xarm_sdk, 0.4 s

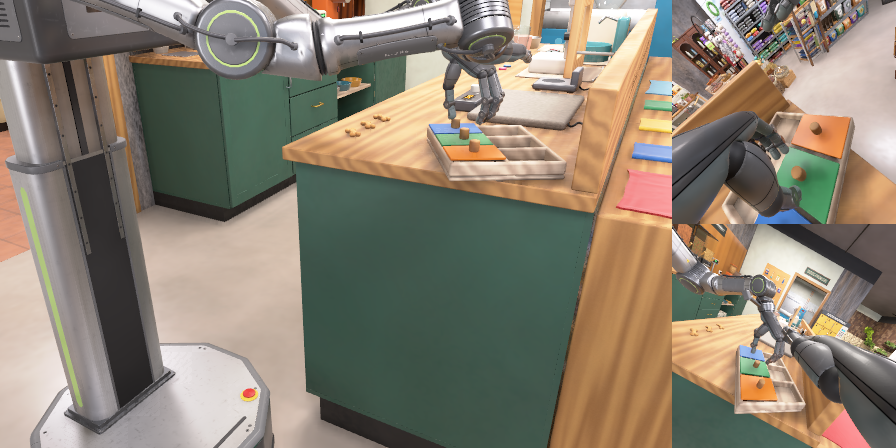R 679 266 188, -16 40 -90, -1 92 40, 34, tips 66 123 88, 32 169 118, 5 183 121, -21 172 116, -47 146 102. L 601 499 103, 0 0 -100, -99 17 0, 52, tips 18 -21 148, 25 -91 149, 5 -91 149, -15 -91 145, -33 -94 130. Camera 948 -694 395, -45 79 -42, 87 49 -1
right.set_servo_cartesian([679.3, 265.9, 188.3, 156.0, -8.2, -175.6])
right.set_gripper_position(256)
right.move_thumb(66.1, 123.5, 88.3)
right.move_index(31.8, 168.7, 118.2)
right.move_middle(5.2, 182.8, 121.1)
right.move_ring(-21.0, 172.0, 115.8)
right.move_little(-47.0, 146.3, 101.6)
left.set_servo_cartesian([601.4, 498.8, 102.8, -179.9, 0.0, -99.9])
left.set_gripper_position(390)
left.move_thumb(18.0, -20.6, 147.8)
left.move_index(24.9, -91.0, 149.2)
left.move_middle(5.0, -90.8, 149.1)
left.move_ring(-14.7, -91.5, 144.7)
left.move_little(-33.0, -94.0, 130.0)

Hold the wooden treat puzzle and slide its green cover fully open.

right.set_servo_cartesian([679.6, 265.8, 144.4, 156.0, -8.2, -175.6])
right.move_thumb(66.6, 123.8, 87.9)
right.move_index(31.6, 171.7, 114.2)
right.move_middle(5.3, 182.9, 120.9)
right.move_ring(-20.9, 172.2, 115.5)
right.move_little(-47.5, 146.3, 101.3)
left.set_servo_cartesian([602.0, 498.2, 103.7, -180.0, -0.1, -99.9])
left.set_gripper_position(388)
left.move_thumb(18.1, -20.6, 147.7)
left.move_index(24.8, -91.0, 149.1)
left.move_middle(4.9, -91.2, 149.1)
left.move_ring(-14.8, -91.8, 144.6)
left.move_little(-32.9, -94.4, 129.9)
